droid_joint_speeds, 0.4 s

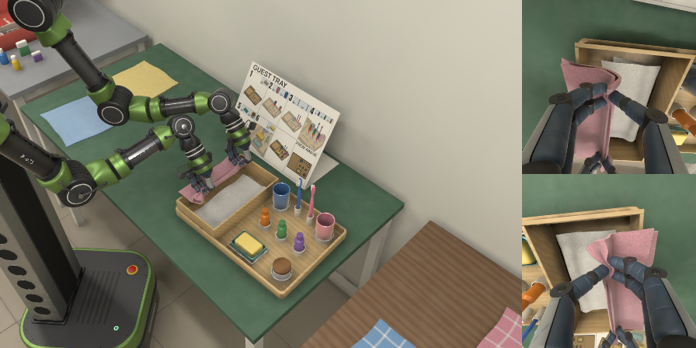R joints -39 18 84 -39 -92 -106, 519 50 112, 0 0 -100, -77 64 0, 0, tips 0 -8 143, 12 9 145, -12 10 145. L joints 0 17 85 26 -71 138, 627 180 112, 0 0 -100, 77 -64 0, 1, tips 0 8 143, 12 -11 145, -12 -9 145. Torso joints 687. Base. Camera 765 -1023 1312, -4 69 -72, 100 6 0

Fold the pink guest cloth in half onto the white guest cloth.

[0.07, 0.01, -0.14, 0.01, 0.15, 0.04, 1.00, 0.000, 0.000, 0.000, 0.000, 0.000, 0.000, 0.000, 0.000, 0.000, -0.04, 0.06, -0.22, 0.01, 0.16, -0.04, 1.00, 0.000, 0.000, 0.000, 0.000, 0.000, 0.000, 0.000, 0.000, 0.000, 0.000, 0.000, 0.000, 0.000]
